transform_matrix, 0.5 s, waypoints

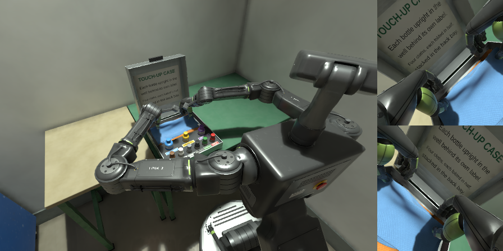R 548 168 858, 11 6 -99, 93 36 12, 32, tips 15 23 125, 21 70 126, 4 70 125, -12 71 122, -28 73 109. L 525 335 860, 12 -2 -99, -99 4 -12, 32, tips 15 -23 124, 21 -70 126, 4 -70 125, -13 -71 121, -27 -73 109. Base. Camera -196 409 1497, 69 -24 -68, -33 -94 -1
right matrix: -0.362 0.926 0.107 0.548 0.932 0.358 0.056 0.168 0.013 0.120 -0.993 0.858; gripper: 0.032; thumb: 0.015 0.023 0.125; index: 0.021 0.070 0.126; middle: 0.004 0.070 0.125; ring: -0.012 0.071 0.122; little: -0.028 0.073 0.109
left matrix: -0.040 -0.992 0.120 0.525 -0.999 0.037 -0.024 0.335 0.020 -0.121 -0.992 0.860; gripper: 0.032; thumb: 0.015 -0.023 0.124; index: 0.021 -0.070 0.126; middle: 0.004 -0.070 0.125; ring: -0.013 -0.071 0.121; little: -0.027 -0.073 0.109
base: 0.000 0.000 0.000

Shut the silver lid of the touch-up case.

right matrix: -0.362 0.926 0.107 0.533 0.932 0.358 0.056 0.157 0.013 0.120 -0.993 0.894; gripper: 0.033; index: 0.021 0.071 0.125; middle: 0.004 0.071 0.125
left matrix: -0.036 -0.992 0.121 0.507 -0.999 0.033 -0.024 0.332 0.020 -0.122 -0.992 0.898; index: 0.021 -0.070 0.125; middle: 0.004 -0.071 0.125; ring: -0.013 -0.072 0.121
